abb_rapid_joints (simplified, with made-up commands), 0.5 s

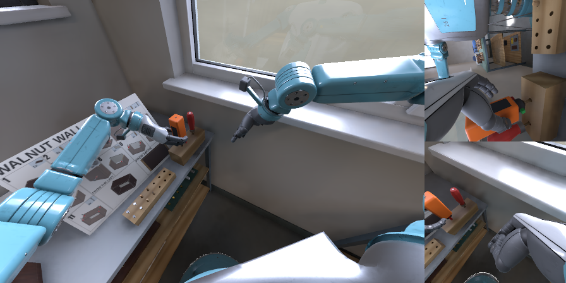R joints 122 62 -113 129 83 -63 118, 434 -177 996, -13 61 -78, 72 -48 -50, 0, tips 21 44 80, 17 48 125, 6 43 74. L joints 63 14 -41 65 97 -82 -135, 569 4 937, 43 -66 -61, 85 53 3, 63, tips 15 -8 124, 21 -85 125, 4 -86 125. Torso joints 278. Base. Head -16 48. Camera 155 -22 1332, 64 -18 -74, -27 -96 0
T_ROB_R: MoveAbsJ [122.2,61.5,-113.2,129.4,83.0,-62.9,117.8], v10, fine, tool0;
T_ROB_R: g_MoveTo 0.0;
T_ROB_R: Set_thumb [21.0,44.4,80.0];
T_ROB_R: Set_index [17.4,47.8,124.6];
T_ROB_R: Set_middle [6.1,43.4,74.3];
T_ROB_L: MoveAbsJ [63.4,14.4,-40.8,65.5,97.5,-82.2,-134.7], v10, fine, tool0;
T_ROB_L: g_MoveTo 62.6;
T_ROB_L: Set_thumb [15.3,-7.7,124.4];
T_ROB_L: Set_index [21.1,-85.2,125.4];
T_ROB_L: Set_middle [3.7,-85.6,125.2];
Set_torso [278.2];
Set_base [0.0,0.0,0.0];
Set_head [-16.0,47.9];

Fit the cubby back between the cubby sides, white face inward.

T_ROB_R: MoveAbsJ [122.2,61.6,-113.2,129.4,83.0,-62.9,117.8], v10, fine, tool0;
T_ROB_R: Set_thumb [21.0,44.5,79.8];
T_ROB_R: Set_index [17.4,47.7,124.5];
T_ROB_R: Set_middle [6.1,43.4,74.2];
T_ROB_L: MoveAbsJ [62.2,22.7,-38.7,79.5,101.1,-82.3,-124.3], v150, fine, tool0;
T_ROB_L: g_MoveTo 62.2;
T_ROB_L: Set_thumb [15.3,-8.4,124.4];
T_ROB_L: Set_index [21.1,-85.4,125.4];
T_ROB_L: Set_middle [3.8,-86.0,125.0];
Set_head [-16.1,47.8];
